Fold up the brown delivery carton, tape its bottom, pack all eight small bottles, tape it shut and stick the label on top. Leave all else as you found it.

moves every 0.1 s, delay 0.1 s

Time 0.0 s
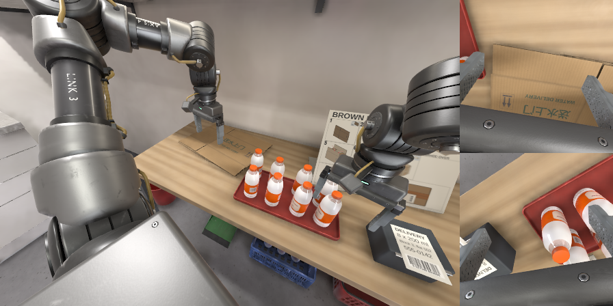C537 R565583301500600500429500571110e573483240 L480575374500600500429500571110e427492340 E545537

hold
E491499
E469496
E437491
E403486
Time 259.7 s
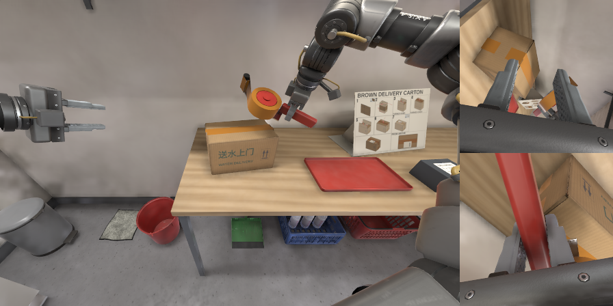C537 R553561381492594532454525415022e601505318 L413544346549542577522409535041e350519237 E483538

R500497500500500502500
hold
hold
hold
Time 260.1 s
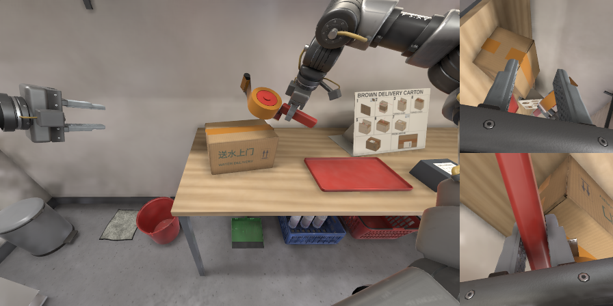C537 R553561381492594532453525415022e601505318 L413544346549542577522409535041e350519237 E483538

hold
R498498500500500502500 L501499499
L502498499
R498498500
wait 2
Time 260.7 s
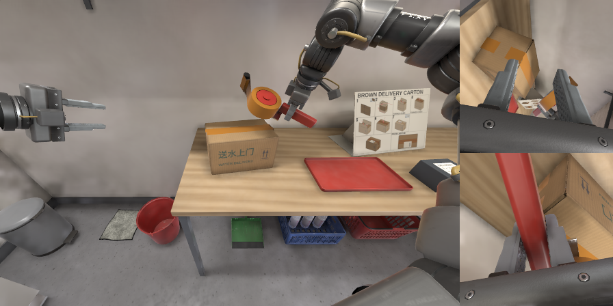C537 R552561382491594532453524415022e601505318 L414544346549542577522409535041e350519238 E483538

hold
B500500503
B500500511
B500500522
L498500498 B500500534
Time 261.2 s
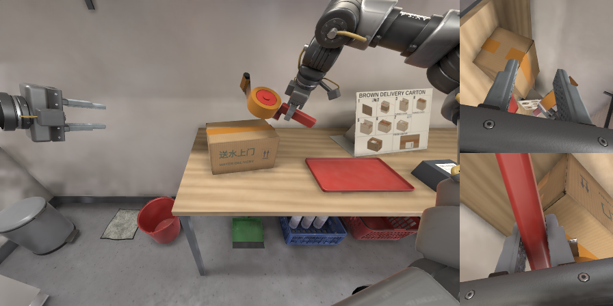C537 R552561382491594532453524415022e599505319 L414543346549542577522409535041e349519236 E483538

R497498499 B500500544
B500500553
R498498500501499501500 L498499498 B500500560
R499498500 B500500568
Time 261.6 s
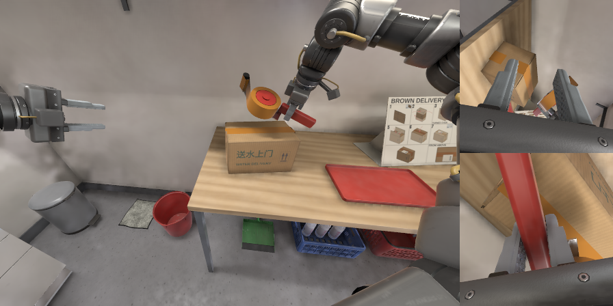C537 R552561382491594532453524415022e598505320 L414544346549542577522409535041e349519233 E483538

B500500573
B501500577
B501500580
R499498499 B500500580
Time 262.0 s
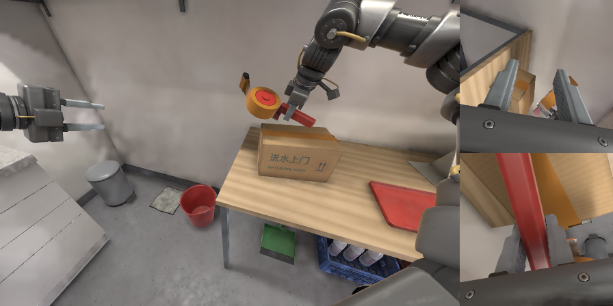C537 R552561382491594532454525415022e601505318 L413543346549542577522409535041e350519237 E483538

L500500499 B500500579
B500500576
B500500572
B500500567
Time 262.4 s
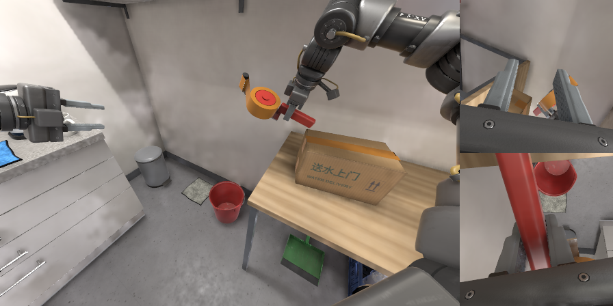C537 R552561382491594532454525415022e598505320 L413544346549542577522409535041e349519233 E483538

B501500559
R501498499 B501500550
L502499500 B500500541
B500500531
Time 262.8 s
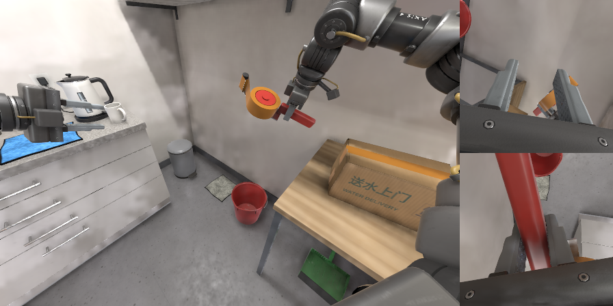C537 R552561382491594532454525415022e601505318 L413544346549542577522409535041e350519237 E483538

R502498499 B500500520
L501500500
R502499499 L502500501 B497500504
B491500508
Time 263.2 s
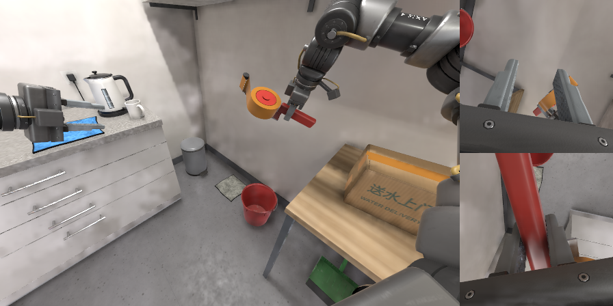C537 R552561382491594532454525415022e601505317 L414544346549542577522409536041e350519237 E483538

B482499514
B474499520
R498495496 L498498495 B467499525
B461499530
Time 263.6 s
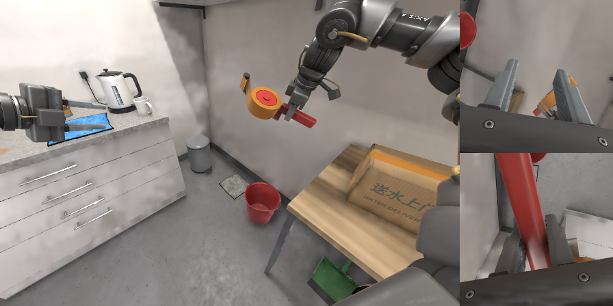C537 R552561382491594532454525415022e601505317 L414544346549542577522409536041e350519234 E483538

R500499500 B454498537
B448498543
L499498497 B443498547
B438497552
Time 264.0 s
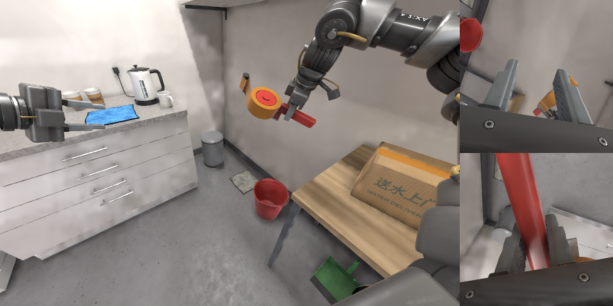C537 R552561382491594532454525415022e600505316 L414544346549542577522409536041e350519231 E483538

R500497498 L500498497 B434497557
B431496558
B430496559
B428496561
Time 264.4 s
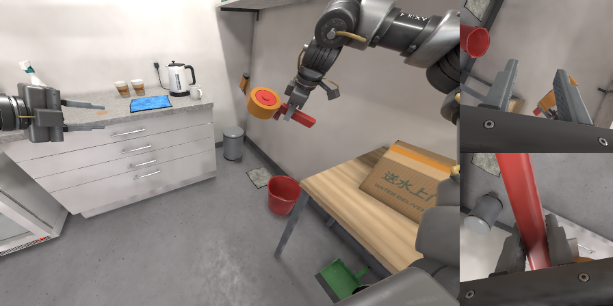C537 R552561382491594532454525415022e601505318 L413544346549542577522409535041e350519237 E483538

B429496559
B428496561
B430496559
B432496557
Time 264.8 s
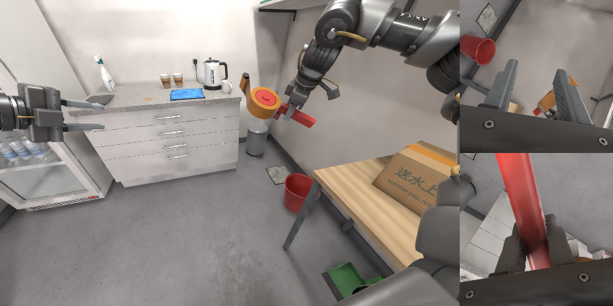C537 R552561382491594532454525415022e600505317 L413543346549542577522409535041e350519230 E483538

B436496554
B440497550
B444497546
B449497542
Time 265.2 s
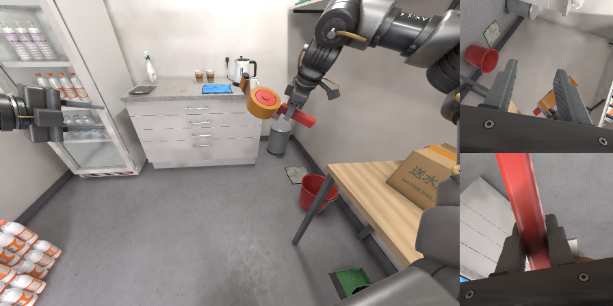C537 R552561382491594532454525415022e600505317 L413543346549542577522409535041e350519232 E483538

L501500501 B455498538
B461498531
R501499501 B468499525
B476499518
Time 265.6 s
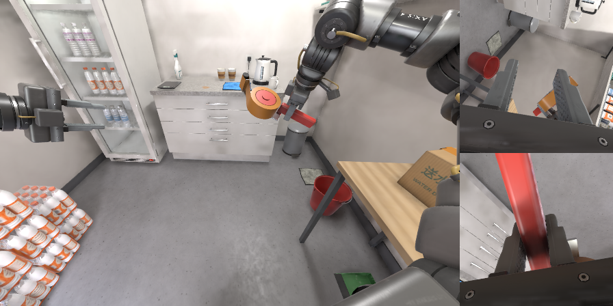C537 R552560382491594533454525415022e601505318 L413543346549542577522409535041e350519235 E483538

R502500501 L501501502 B484499511
B492499506
B496499500
R499499501500501501500 B494499494
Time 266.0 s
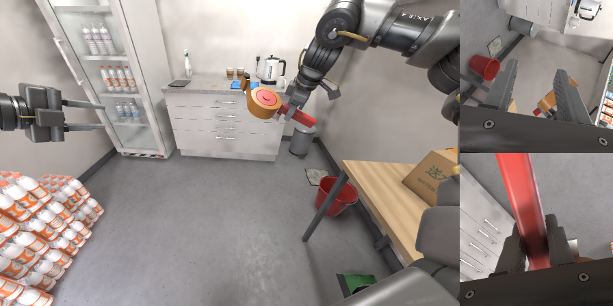C537 R552561382491594532454525415022e601505318 L414544346549542577522409535041e350519237 E483538

B487500486
B479500476
R503496496 L502497496 B472500465
R503497497 L503497498 B466501456
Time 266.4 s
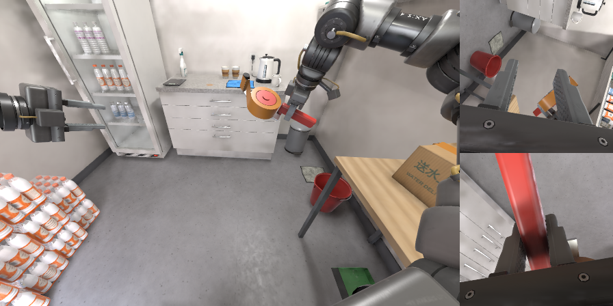C537 R552561382491594532453525415022e601505318 L414544346549542577522409535041e350519237 E483538

B459502445
R502498498500500502500 B453503439
L502498498 B448503434
B443504430
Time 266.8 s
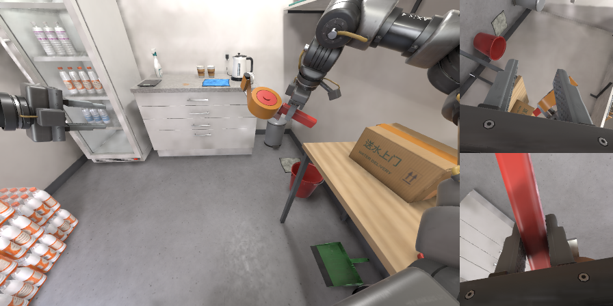C537 R553561381491594532453524415022e605505312 L414544346549542577522409536041e351519238 E483538

B439505425
B434506421
B431506419
R501497498 B428507417
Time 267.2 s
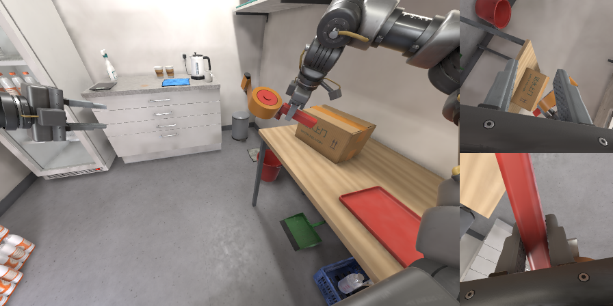C537 R553561381491594532453524415022e606505310 L414544347549542577522409536041e352519238 E483538

L500499497500501500500 B427507416
B427507418
L499500499500500500500 B427507419
R497498499 B427507419
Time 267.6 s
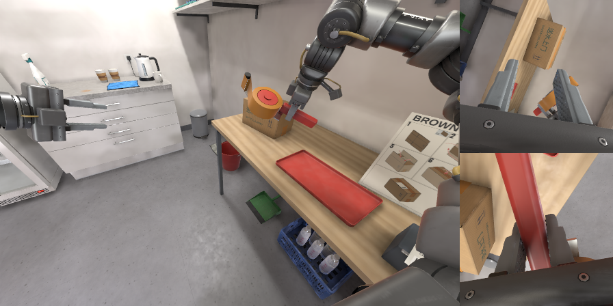C537 R553561381491594532453524415022e602505317 L414544347549542576522409536041e350519238 E483538

L499499498 B429506422
B431506425
B434506427
B438505432
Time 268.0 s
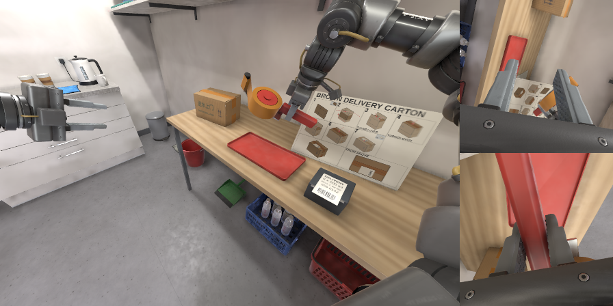C537 R553561381491594532453524415022e605505311 L414543347549542576523409536041e351519239 E483538

B443505439
B447504443
B452504449
R498498500 L498500499 B458503456
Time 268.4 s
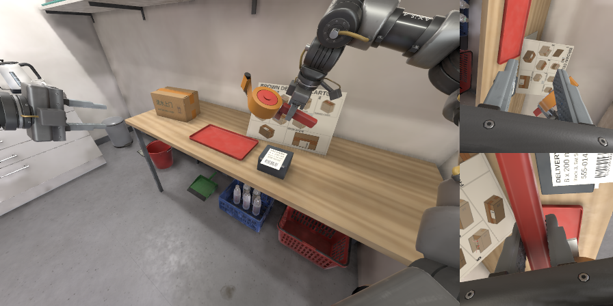C537 R553561381491594532453524415022e604505313 L414543347549542576523409536041e351519239 E483538

B465502463
R497499501 B472502472
B478502479
L498501501 B485501488
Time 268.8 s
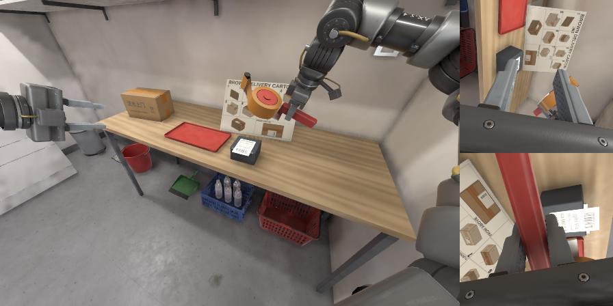C537 R553561382491594532453524415022e602505316 L414543346549542576522409535041e350519238 E483538

R498499500 L498500500 B492501496
hold
R497499501
hold
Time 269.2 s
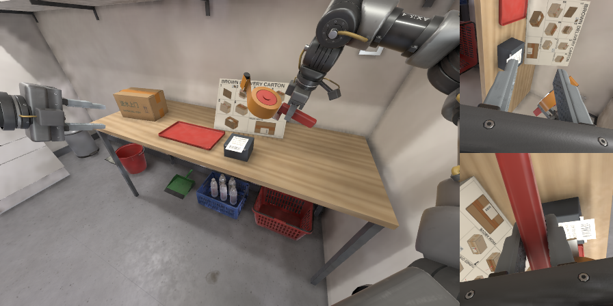C537 R552561382491594532453524415022e601505318 L414544346549542576522409536041e350519238 E483538

hold
hold
hold
hold
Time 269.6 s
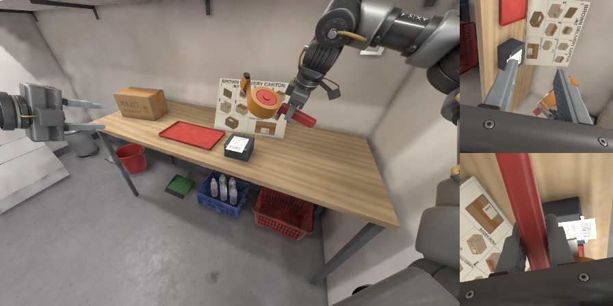C537 R552561382491594532453524415022e601505318 L414543346549542576522409536041e350519238 E483538

hold
L500500499
hold
hold
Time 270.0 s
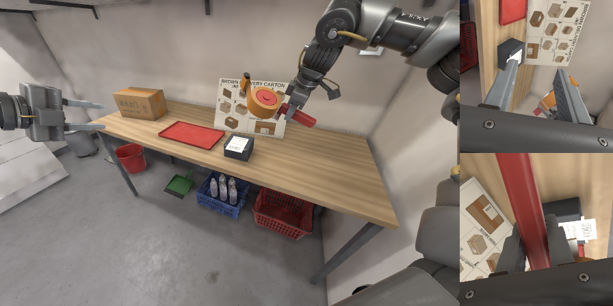C537 R552561382491594532453524415022e601505318 L414544346549542576522409536041e350519238 E483538

R500497499 L500498500
R500491499e500493500 L500493500e500493500
R500484499e500484500 L500485499e500485500
R499476499e499478500 L500477499e500478500
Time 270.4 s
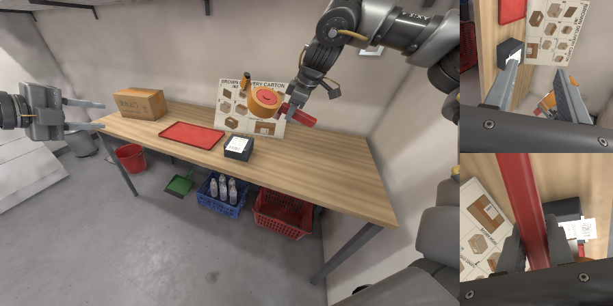C537 R552561381491594532453524415022e601506317 L414543346549542576522409536041e350520237 E483538

R500471499e499476499 L500472498e501476500
R500472499e499477499 L500474499e501477500
R500477499e500479500 L500478500e500479500
R499479500e500480501 L500481500e500480501
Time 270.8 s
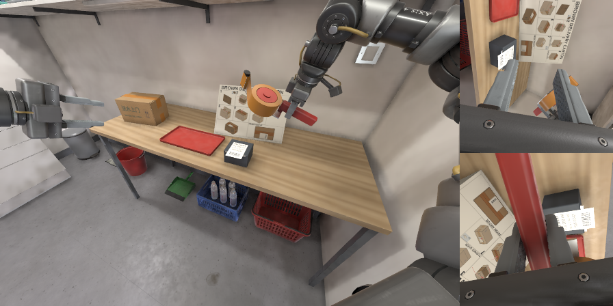C537 R552559381491594532453524415022e600505317 L414542346549542576522409536041e350519238 E483538

R499478500e501480501 L500480500e500479500
R500477499e501479500 L500479499e500479500
R500477499e501479500 L500478499e500479500
R500477499e501479500 L500478499e500479500
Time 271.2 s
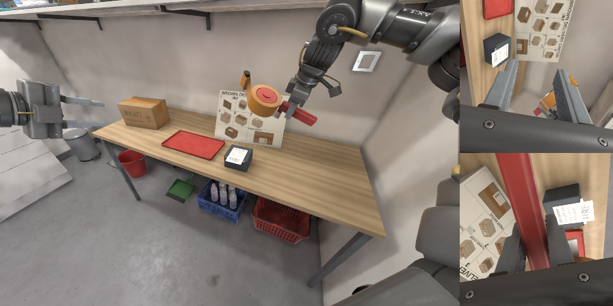C537 R552559382491594532453524415022e600504317 L414542346549542576522409536041e350518237 E483538

R500478499e501480500 L500479499e500479500
R500479499e501480500 L500480499e500480500
R500482499e502482501 L500483499e499482500
R500489499e502488502 Le499487501
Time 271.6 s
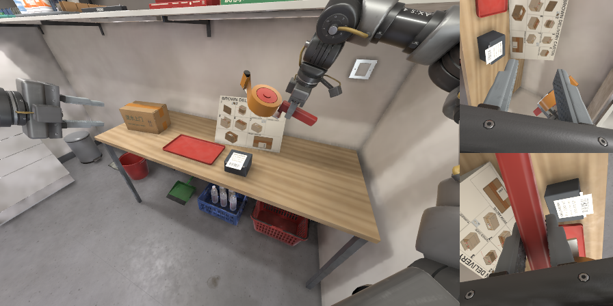C537 R552559382491594532453524415022e601504317 L414542346549542576522409536041e350518237 E483538

hold
L500500500
hold
hold
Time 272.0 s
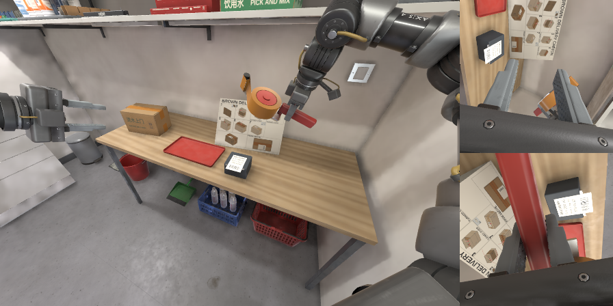C537 R553561381491594532453524415022e601505317 L414544346549542576522409536041e350519237 E483538

hold
R500509502498506503500e498501503
R502522507494513505500e494503506
R509538511490521506500e493506508
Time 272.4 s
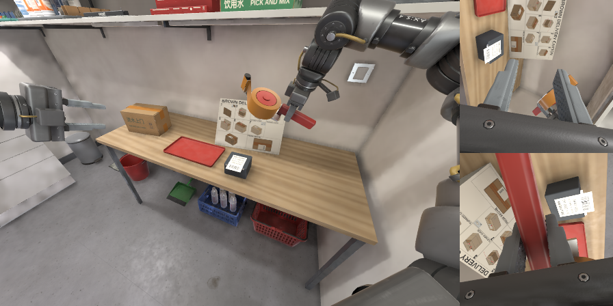C537 R553565383491595529445520419022e600506319 L414543346549542576522409535041e350519238 E483538

R519547512489526507500e496509509
R531551509488530507500e504518510 L500499500
R540550505488530506500e510526510
R547548501488530505500
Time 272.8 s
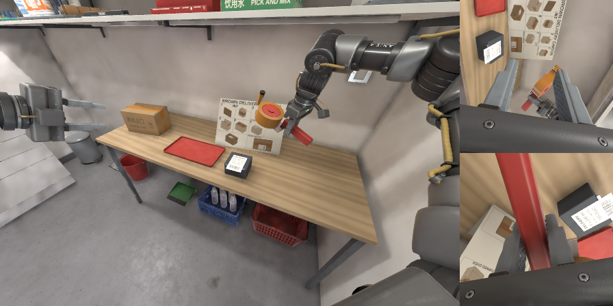C537 R566587387493599513415501448022e600512323 L414543346549542576522409536041e350519237 E483538

R550547498489529503500
R551547495490528502500
R551547493490526501500
R550546491491525500500
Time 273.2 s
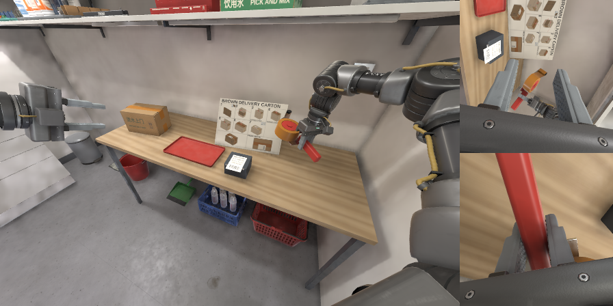C537 R584605385493600501402494481022e605525325 L414543346549542576522409536041e350519237 E483538

R548547489492524499500
R545549487492523498500
R542549486492522497500
R533542488494518497500
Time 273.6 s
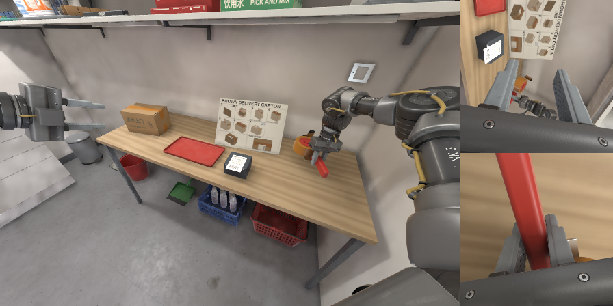C537 R602625380494599490401496514022e608538328 L414543346549542576522409536041e350519237 E483538

R523535490497513498500
R511535495499506499500
R504539498
R500536501
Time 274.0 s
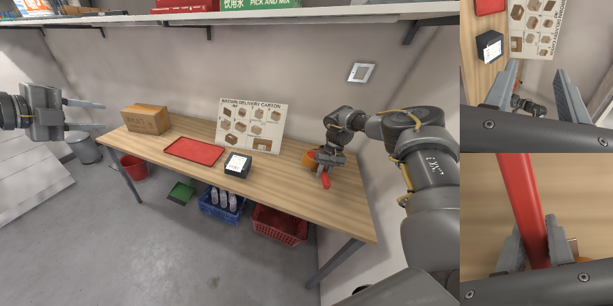C537 R608643377495599485403499526022e607549330 L414543346549542576522409536041e350519238 E483538

R500530501502500498533
R500516501
hold
R500500499
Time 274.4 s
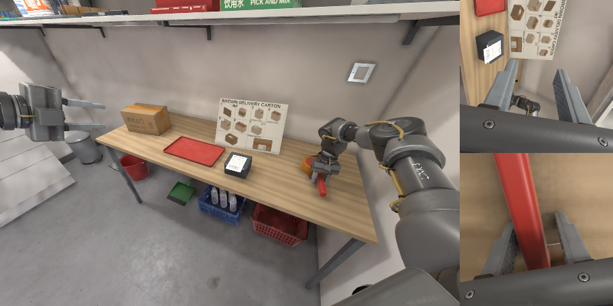C537 R608649378497599487403500526055e606554330 L414543346549542576522409536041e350519238 E483538

hold
hold
hold
hold
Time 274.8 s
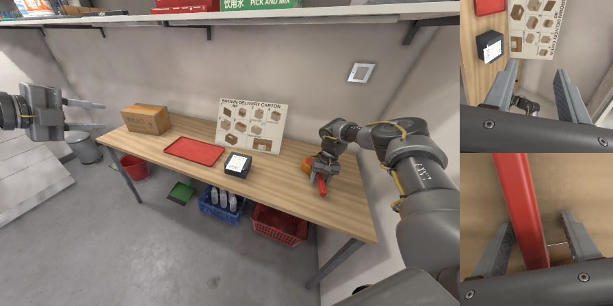C537 R608649377497599487403500526055e607554330 L414543346549542576522409536041e350519238 E483538

hold
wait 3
R500500500
R500500501
hold
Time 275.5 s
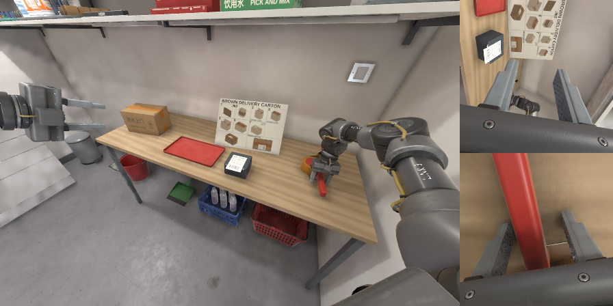C537 R608649377496599487403500526055e607554330 L414543346549542576522409536041e350519238 E483538

hold
hold
R500479500500500500503
R500459501500500500506
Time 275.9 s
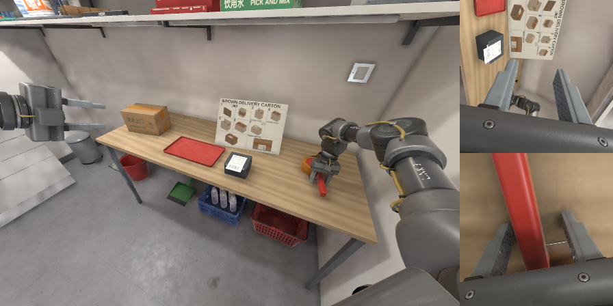C537 R608649378497599487403500526055e607553330 L414543346549542576522409536041e350519238 E483538

R501446501
R500449500
R500467500
R500487500
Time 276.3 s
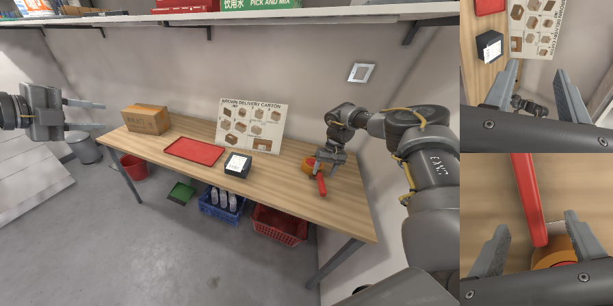C537 R608628378496599488403500526061e609542328 L414543346549542576522409535041e350519238 E483538

hold
hold
hold
hold
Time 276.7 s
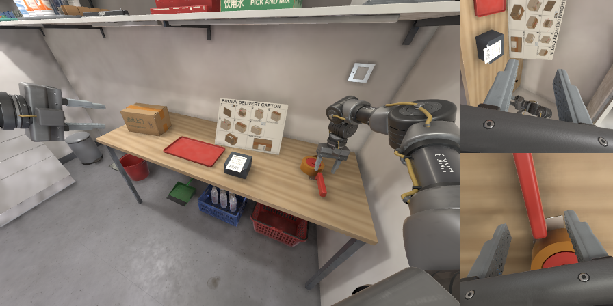C537 R608628378496599487403500526061e608542328 L414543346549542576522409536041e350519237 E483538

hold
hold
hold
L507503510503498502500
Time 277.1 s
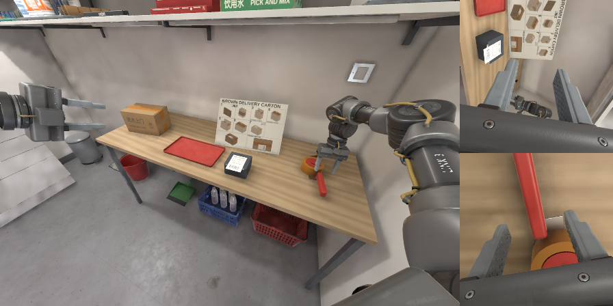C537 R609628378496599487403500526061e608542328 L414543346549542576522409536041e350519238 E483538

L515507520506497503500
R500500501 L528518528508496504500
L537528531508495503500
L543536528508495502500e519511547
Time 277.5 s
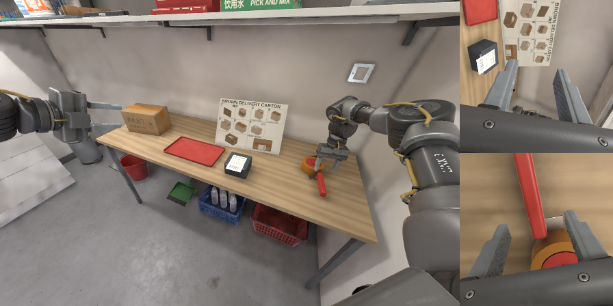C537 R608628378496599487403500526061e608542328 L426551358542536583525407527041e354520250 E483538

L545539524507495501500
L545541520506495500500
L545541518504495499500
L545543517503495499500e531527548
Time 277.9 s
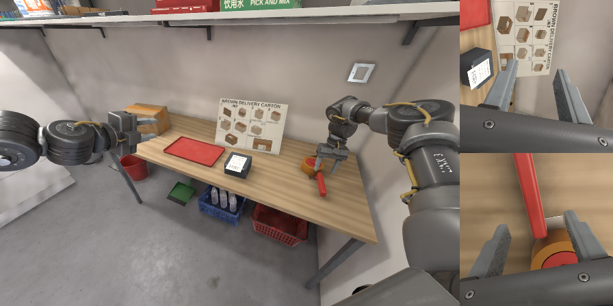C537 R609628378497599487403500526061e608542328 L444567366537530588523405522041e364528269 E483538

L545544515503494499500e534529546
L545545513503494498500e536533543
L545544512502494498500
L544545511501493498500
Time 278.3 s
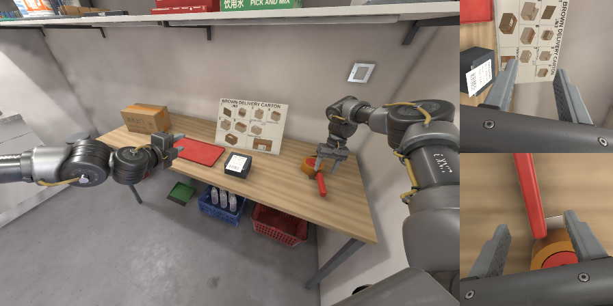C537 R608628378497599487403500526061e608542328 L459583371531527591520404521041e378540286 E483538

L543545510500493498500
L544546509500493497500e549538530
L543546509499492497500e552538525
L543546507498491497500
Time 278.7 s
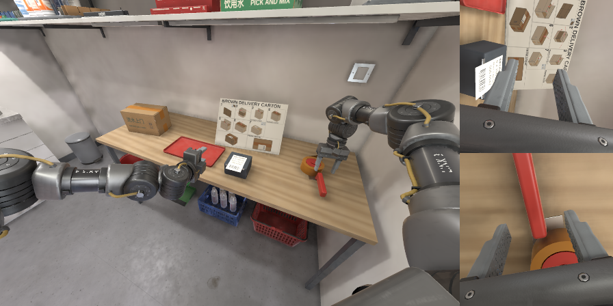C537 R609628378497599487403500526061e608542328 L477602375523526594514404524041e398556298 E483538

L542546506497490497500
L542547505495489497500
L540546504494489496500
L534540502493489496500
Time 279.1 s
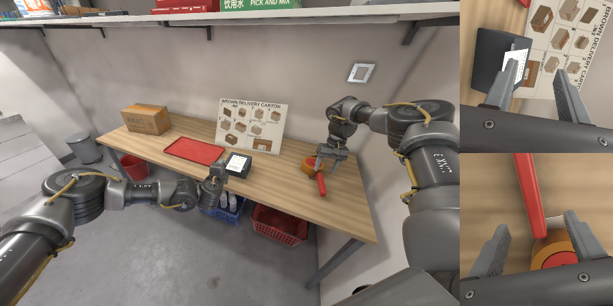C537 R608628378497599487403500526061e608542328 L494621377510532594506405531041e419575302 E483538

L524529500493491497500
L512516499
L504506499498498500500
hold
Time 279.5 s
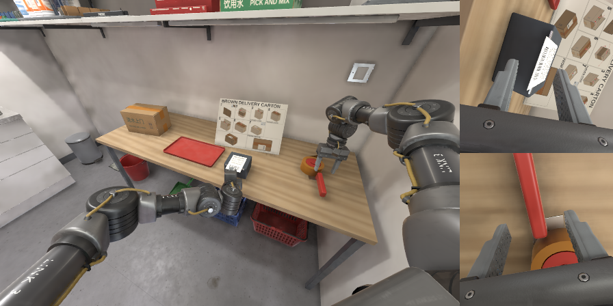C537 R608628378496599487403500526061e608542328 L500629377503537593501407537041e429585300 E483538

hold
hold
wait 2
L499500501
hold
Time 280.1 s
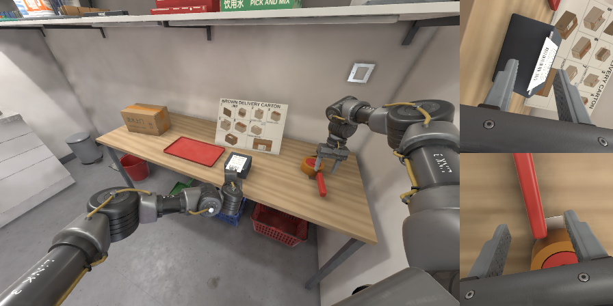C537 R608628378496599487403500526061e608542328 L500629377503538593501407538041e429585300 E483538

hold
hold
L504503512
L507505524
L509506528
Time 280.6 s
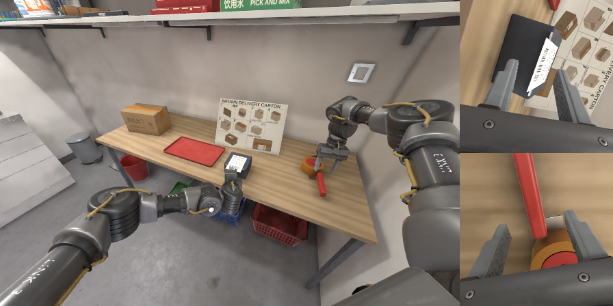C537 R609628378497599487403500526061e608542328 L501629380503537593501407537041e433585300 E483538

L508505524
L506503514
hold
hold
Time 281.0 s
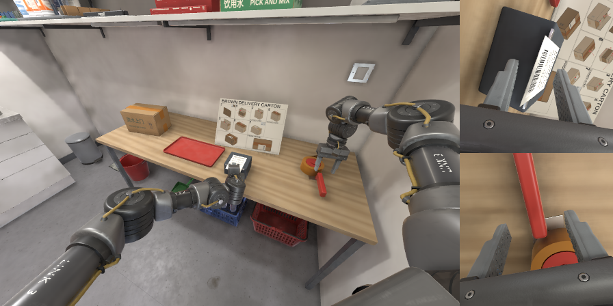C537 R608628378496599487403500526061e608542328 L504631388503538593501407537041e439585300 E483538

L500499499500500500460
hold
L500500500
hold
